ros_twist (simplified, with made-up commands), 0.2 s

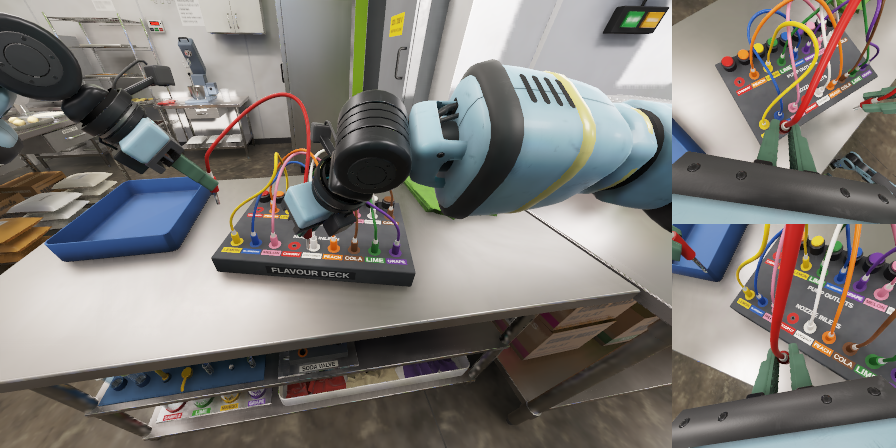R 520 51 1045, 43 40 -81, 62 -78 -6, 14. L 579 230 1103, 37 -41 -83, -74 -67 0, 14. Base. Head 0 37. Camera 215 0 1282, 80 0 -60, 0 -100 0

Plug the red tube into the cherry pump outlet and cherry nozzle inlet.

right_twist: {linear: {x: 0.039, y: 0.055, z: 0.018}, angular: {x: -0.08, y: -0.03, z: -0.29}}
right_gripper: {position: 0.000}
left_twist: {linear: {x: 0.195, y: 0.048, z: -0.112}, angular: {x: -0.03, y: -0.02, z: 0.09}}
left_gripper: {position: 0.000}
cmd_vel: {linear: {x: 0.000, y: 0.000}, angular: {z: 0.00}}
head: {pan: 0.00, tilt: 0.00}
